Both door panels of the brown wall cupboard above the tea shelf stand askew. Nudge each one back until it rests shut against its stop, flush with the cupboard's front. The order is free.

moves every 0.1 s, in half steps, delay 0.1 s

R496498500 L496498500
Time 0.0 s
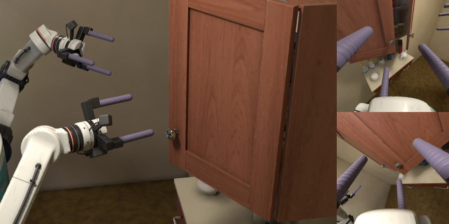C527 R479659547582507557557495418116e392714441 L449659650586507450451487414116e343715740

R500508500498500504500 L504508498502500504500
R506524501495502510500 L516524500507498509500
R516542500492504517500 L532544499512498515500
R524558498488504523500 L546562499516498522500
R530570499485504529500 L555572498519496526500
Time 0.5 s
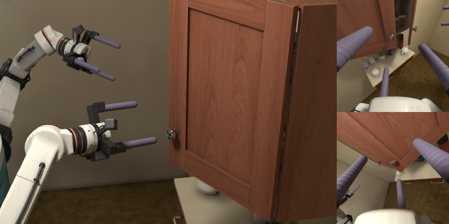C527 R482666547582518555556496417116e393713442 L454667650586518452453488412116e345712739

R530576501483504530500 L559576498521496528500
R530576501483504530500 L559576498521496528500
R530574503483506530500 L559576498521496528500
R530574503483506530500 L559574498521496528500
R532572505483506530500 L561572498523496529500
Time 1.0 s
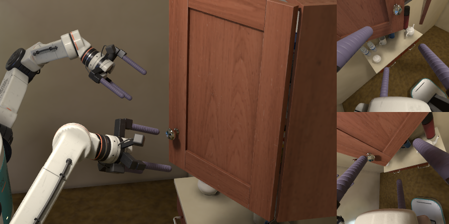C527 R491688548574549546553499415116e399707445 L472688649578550461458494409116e357700736

R534572505483506532500 L562572498523496529500
R533570507483506532500 L562570498521496528500e574458461
R531564507485504529500 L557564498519496526500
R527554509485504525500 L551556497518496522500
R521542506488504519500 L538542498514496518500
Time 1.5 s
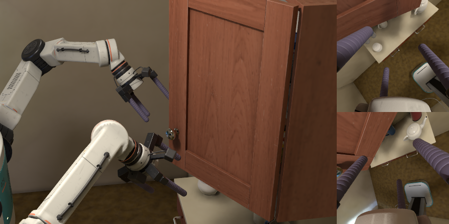C527 R502708549558575533550500413116e409697454 L489708649561575476462502408116e376688726

R514530505492502515500 L528530499511498513500
R508520505495502510500 L518518500507498509500
R504512502495502506500 L510510499506498505500
R500504502 L504506500
hold
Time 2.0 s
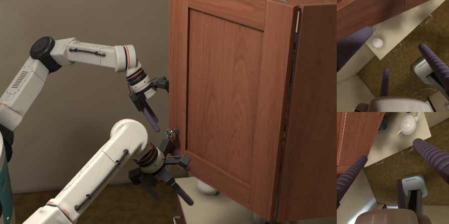C527 R505715550549583527548500412116e415692460 L496715648554583484463506407116e386682718

R498498502500500500500 L496498500500500500500
hold
hold
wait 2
R494496501 L496496502
hold
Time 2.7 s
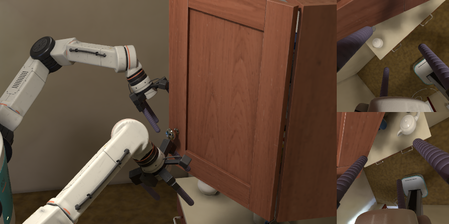C527 R506715551549583527548500412116e416692460 L497715648553583484463506407116e386682718

hold
hold
R500498502
R505498509500502500500 L504498496500498500500
R512498519500504500500 L513500493500496498500
